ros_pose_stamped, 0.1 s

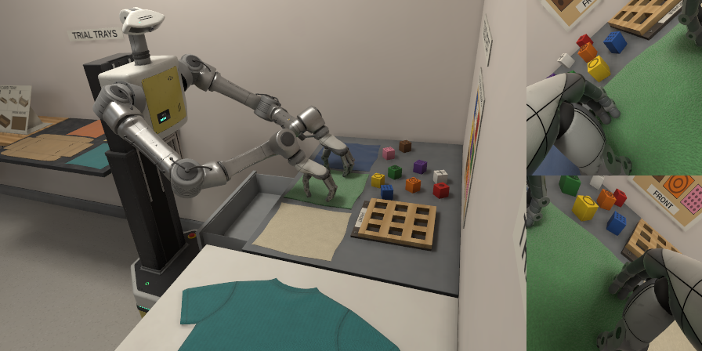R 757 -57 805, 2 0 -100, 100 5 2, 56, tips 13 15 134, 25 86 135, 6 86 135, -11 87 131. L 768 132 800, 2 0 -100, -99 16 -2, 56, tips 13 -15 134, 25 -87 135, 7 -87 135, -11 -87 131. Base. Camera 1136 -1184 1528, -41 78 -47, 91 41 -11
right_pose: {position: {x: 0.7567, y: -0.0570, z: 0.8052}, orientation: {x: 0.688, y: 0.725, z: 0.005, w: 0.007}}
right_gripper: {position: 0.0555}
right_thumb: {thumb_x: 0.0127, thumb_y: 0.0147, thumb_z: 0.1343}
right_index: {index_x: 0.0247, index_y: 0.0864, index_z: 0.1352}
right_middle: {middle_x: 0.0064, middle_y: 0.0865, middle_z: 0.1353}
right_ring: {ring_x: -0.0112, ring_y: 0.0871, ring_z: 0.1313}
left_pose: {position: {x: 0.7682, y: 0.1318, z: 0.7998}, orientation: {x: -0.648, y: 0.762, z: -0.005, w: 0.005}}
left_gripper: {position: 0.0558}
left_thumb: {thumb_x: 0.0127, thumb_y: -0.0147, thumb_z: 0.1341}
left_index: {index_x: 0.0250, index_y: -0.0867, index_z: 0.1354}
left_middle: {middle_x: 0.0065, middle_y: -0.0868, middle_z: 0.1352}
left_ring: {ring_x: -0.0115, ring_y: -0.0873, ring_z: 0.1311}
base: {forward: 0.0000, left: 0.0000, turn_left: 0.000}

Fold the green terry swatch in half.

right_pose: {position: {x: 0.7568, y: -0.0563, z: 0.8037}, orientation: {x: 0.688, y: 0.725, z: 0.005, w: 0.007}}
right_gripper: {position: 0.0558}
right_thumb: {thumb_x: 0.0123, thumb_y: 0.0145, thumb_z: 0.1343}
right_index: {index_x: 0.0247, index_y: 0.0866, index_z: 0.1352}
right_middle: {middle_x: 0.0063, middle_y: 0.0865, middle_z: 0.1353}
right_ring: {ring_x: -0.0112, ring_y: 0.0869, ring_z: 0.1314}
left_pose: {position: {x: 0.7683, y: 0.1321, z: 0.7962}, orientation: {x: -0.648, y: 0.762, z: -0.005, w: 0.006}}
left_gripper: {position: 0.0561}
left_thumb: {thumb_x: 0.0129, thumb_y: -0.0144, thumb_z: 0.1341}
left_index: {index_x: 0.0249, index_y: -0.0869, index_z: 0.1354}
left_middle: {middle_x: 0.0065, middle_y: -0.0869, middle_z: 0.1352}
left_ring: {ring_x: -0.0114, ring_y: -0.0875, ring_z: 0.1311}
base: {forward: 0.0000, left: -0.0002, turn_left: 0.000}
